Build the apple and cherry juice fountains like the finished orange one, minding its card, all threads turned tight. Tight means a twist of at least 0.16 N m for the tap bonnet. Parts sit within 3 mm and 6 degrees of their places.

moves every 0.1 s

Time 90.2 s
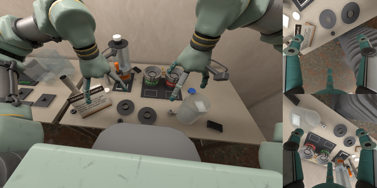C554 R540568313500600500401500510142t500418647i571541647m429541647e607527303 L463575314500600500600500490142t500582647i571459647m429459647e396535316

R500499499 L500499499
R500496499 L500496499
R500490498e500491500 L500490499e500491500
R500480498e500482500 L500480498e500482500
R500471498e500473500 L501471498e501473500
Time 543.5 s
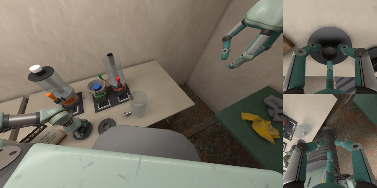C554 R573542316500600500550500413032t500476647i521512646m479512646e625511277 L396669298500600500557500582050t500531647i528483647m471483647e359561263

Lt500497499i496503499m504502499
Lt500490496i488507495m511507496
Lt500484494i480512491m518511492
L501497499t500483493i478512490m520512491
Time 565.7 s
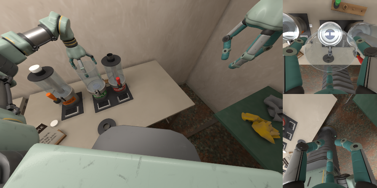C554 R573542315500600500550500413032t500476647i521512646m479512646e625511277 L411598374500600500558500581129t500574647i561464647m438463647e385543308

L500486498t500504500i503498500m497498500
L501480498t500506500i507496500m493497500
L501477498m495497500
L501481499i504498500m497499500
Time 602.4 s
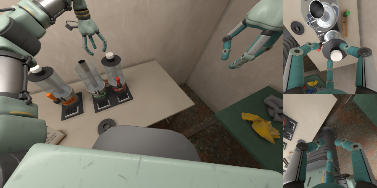C554 R572543315500600500550500413032t500476647i521512646m479512646e625511276 L433571383500600500447500585062t500538646i534480646m467481646e407530321

L444490465500517500500
L445491465500518500500
L445492464499518500500
L446491465499518500500
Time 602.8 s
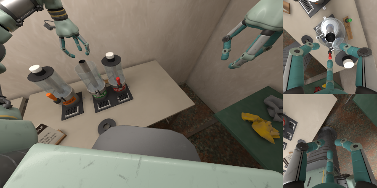C554 R573542315500600500550500413032t500476647i521512646m479512646e625511276 L414569371500600500466500594062t500538646i534480646m466481646e390529309

L446491465499518500500
L446491465500517500500
L445491465500516500500
L446491465500514500500
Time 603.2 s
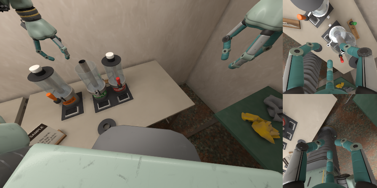C554 R573542315500600500550500413032t500476647i521512646m479512646e625511277 L398566361500600500483500599062t500538646i534480646m466481646e377528296

L451492468499511500500
L459493473500508500500
L474495483
L488497491500502501500
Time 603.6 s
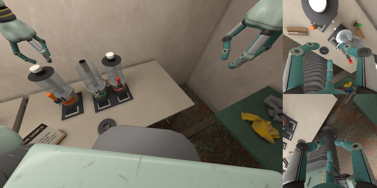C554 R573542315500600500550500413032t500476647i521512646m479512646e625511277 L383564352501600500495500600062t500538646i534480646m466481646e371528286

hold
hold
hold
L501498498500500500500
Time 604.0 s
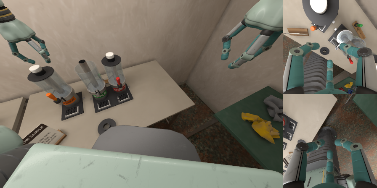C554 R573543315500600500550500413032t500476647i521512646m479512646e625511277 L382565352500600500495500600062t500538646i534480646m466481646e370528285

L501498498 B499501498
B497503492
B493507482
B489511472
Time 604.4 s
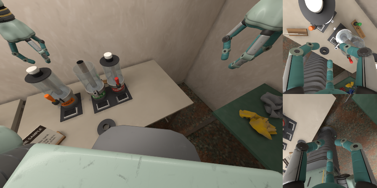C554 R572543315500600500550500413032t500476647i521512646m479512646e624511276 L382564351500600500495500600062t500538646i534480646m466481646e370528285

B486516462
B483519454
B479523446
B477526439
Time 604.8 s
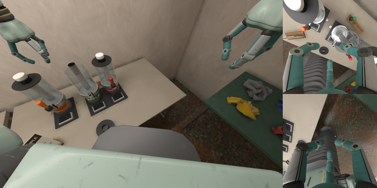C554 R572543315500600500550500413032t500476647i521512646m479512646e625511280 L382564351500600500495500600062t500538646i534480646m466481646e370528283

B475529432
B473530426
B472532422
B471534419
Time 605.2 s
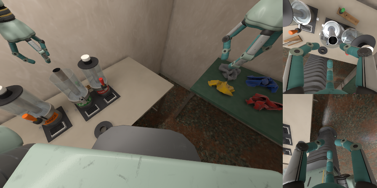C554 R572543315500600500550500413032t500476647i521512646m479512646e625511282 L382564352500600500495500600062t500538646i534480646m466481646e370528283

B470536417
B469536415
B470536415
B470535417
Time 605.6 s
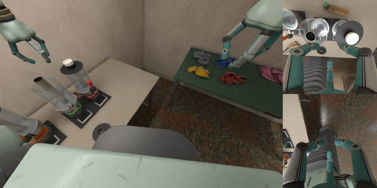C554 R573542315500600500550500413032t500476647i521512646m479512646e625511277 L382564352500600500495500600062t500538646i534480646m466481646e370527286

B471534420
B472533423
B474531427
B475528433
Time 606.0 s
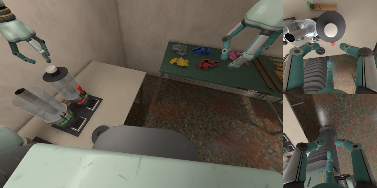C554 R573542316500600500550500413032t500476647i521512646m479512646e625511282 L382564352500600500495500600062t500538646i534480646m466481646e371527284

B478524440
B481521448
B484518456
B486515464
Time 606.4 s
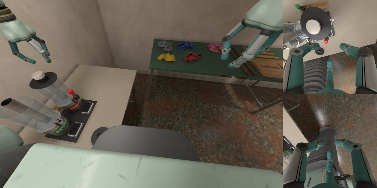C554 R573542316500600500550500413032t500476647i521512646m479512646e625511280 L382564352500600500495500600062t500538646i534480646m466481646e371527285

B490511473
B494507483
hold
hold
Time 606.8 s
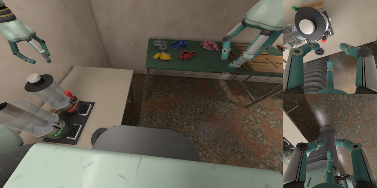C554 R573542316500600500550500413032t500476647i521512646m479512646e626511277 L383565352500600500495500600062t500538646i534480646m466481646e371527286

hold
hold
hold
hold
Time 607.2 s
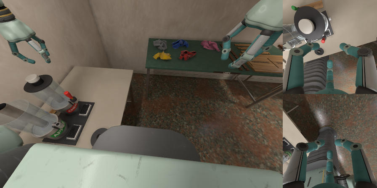C554 R573543315500600500550500413032t500476647i521512646m479512646e625511276 L382564352500600500495500600062t500538646i534480646m466481646e370527285

hold
hold
hold
hold
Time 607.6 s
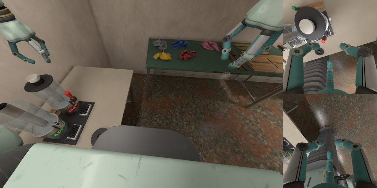C554 R573542315500600500550500413032t500476647i521512646m479512646e625511277 L382564352500600500495500600062t500538646i534480646m466481646e370528286

hold
hold
hold
L485503499500501500500t500496500i496503500m504502500
L469508501500503500500
